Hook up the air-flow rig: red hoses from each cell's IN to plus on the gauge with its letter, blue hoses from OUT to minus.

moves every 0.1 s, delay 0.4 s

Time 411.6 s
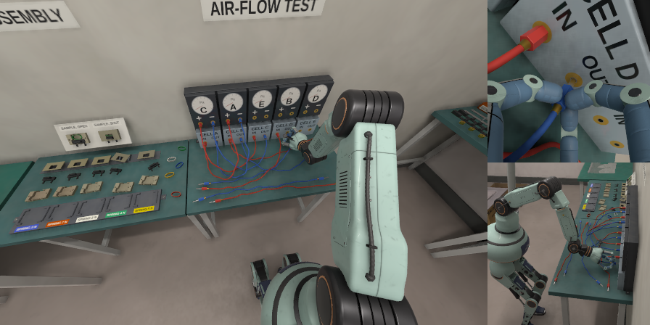C554 R565659419481542589583458537007t500484633i504502628m488508633e565555327 E490554

R500500500
hold
hold
hold
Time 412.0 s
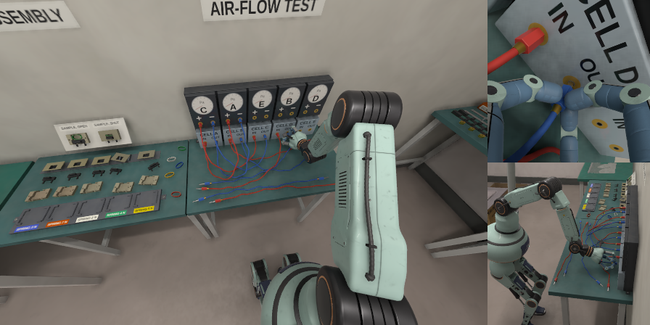C554 R565659421481542589583458537007t500484633i504502628m488508633e565555328 E490554

R500500500
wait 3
R499500502t500506496m508494494
R499501504t500502499i499500500m503498499
R499502502503500499500t500499500i501501500m499501500
R500503499505501499500t500496500i503502500m497502500
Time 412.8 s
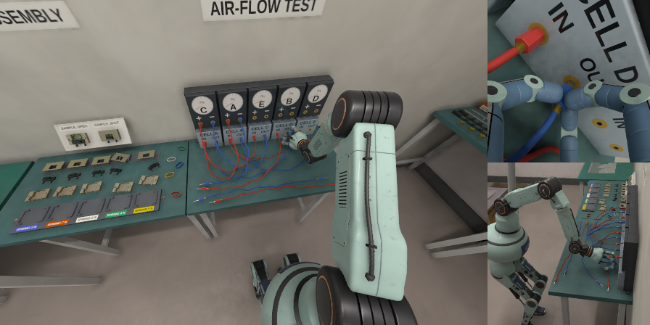C554 R565659420481542589583458537007t500485633i504502628m488508633e565555327 E490554

R502503492506502499500t500494500i507504501m495503500
R503503486505502498500t500494500i510506503m494502500
R502502489t500497500i509505504m497501500
R501501495501501500500t500501500i507504503m499500499
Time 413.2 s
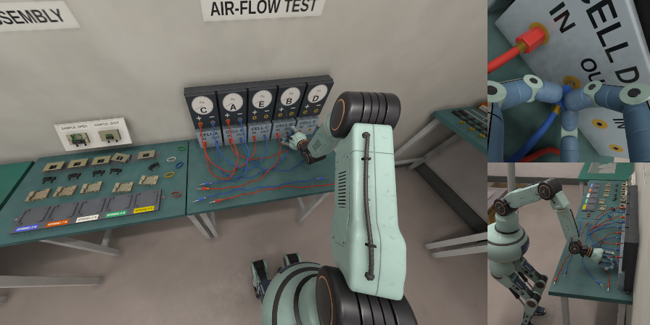C554 R565659421482540590582456536008t500484633i504502628m488508633e565556328 E490554

Ri504502502
Rt500507499i497498501m505497499
Rt500506500i497498501m504497500
Rt500505500i496498501m504497500
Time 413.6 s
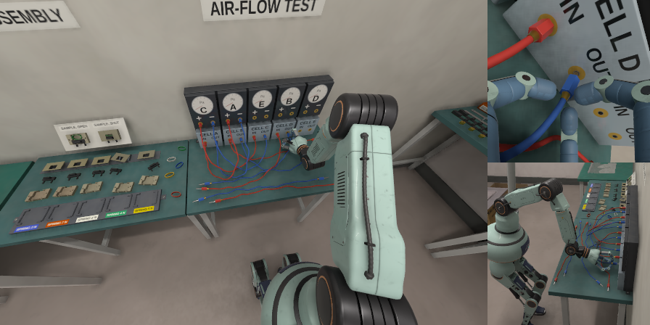C554 R565660417484535592582453532022t500478633i514508631m483511633e565557329 E490554

Rt500504500i496498500m504497500
Rt500504500i496498500m504497500
Rt500504500i495497500m504498500
Rt500505500i496497500m505498500
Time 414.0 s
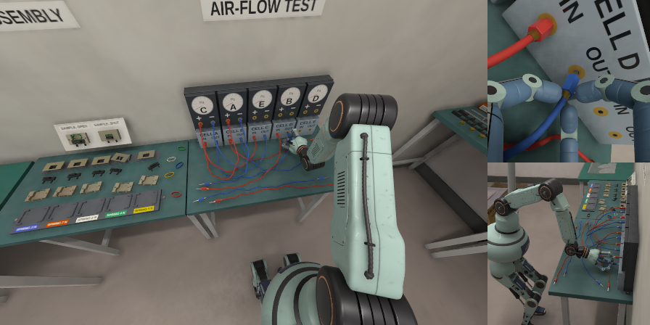C554 R566660417485535593583453531015t500485632i513507633m486508633e565557329 E490554

R500500501t500505500i495497500m505497500
Rt500505500i495497500
Rt500501499i499500499m501499499
Rt500505496i494497495m507496495
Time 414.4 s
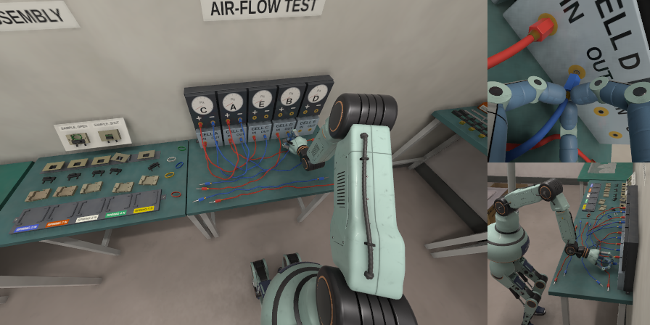C554 R566660416485535593583453531006t500488633i509505633m490506633e565557329 E490554

Rt500506496
hold
hold
hold
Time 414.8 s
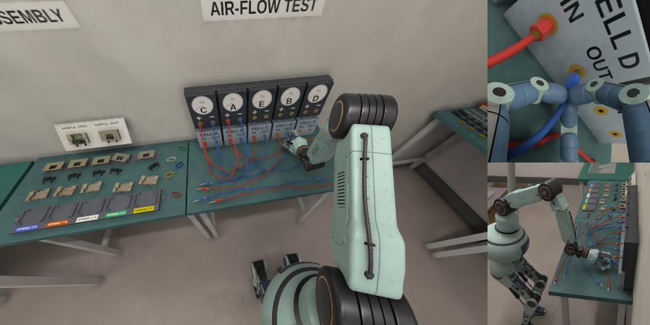C554 R566660416485535593583453531003t500489634i507504634m490506634e565557329 E490554

R499501505
R498501508
R498500511
R498500514m507495496
R497500516i494497498m508495495
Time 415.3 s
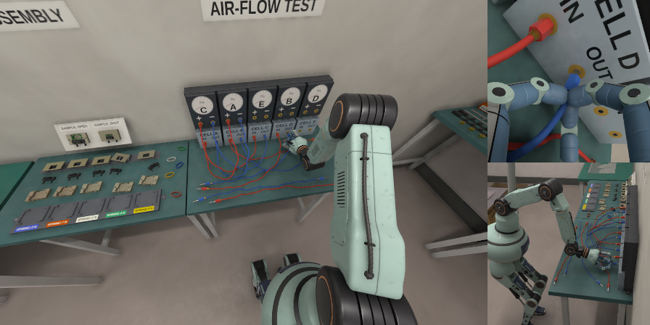C554 R566660417485535593583453531002t500490633i506503632m491506633e565557329 E490554

R497500519
R497501520t500508496i493496497m510495495
R497501516
R497501517t500509496i492495496m512495494
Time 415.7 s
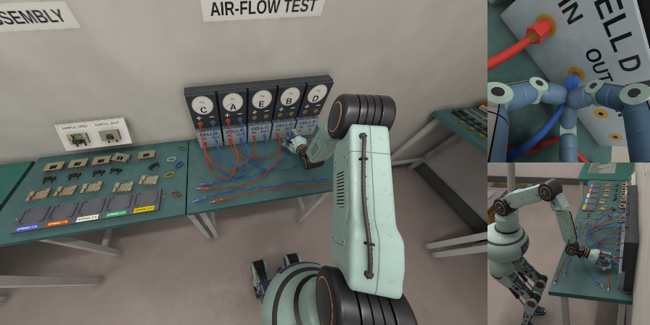C554 R565660419485535592583453531003t500489633i505503630m490505632e564558330 E490554

Rt500510495i491494495m512494493
R498501516
Rt500511495i490494494m514493492
R498501515i489493494
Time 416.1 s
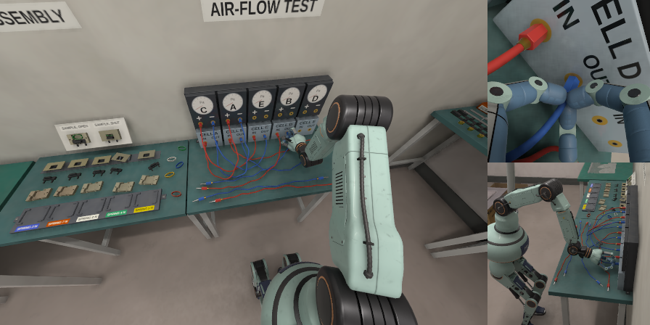C554 R564660422485535592583453531003t500489632i505504630m490505632e564559331 E490554

R498501512t500512494i489493493m515493491
R499501508t500513494i488493493
R499501505t500513493i488492492m516492490
R500501502t500511494i489493493m514493491
R501501499t500510494i491494494m513494492
R501501496t500509495i492495495m511494493
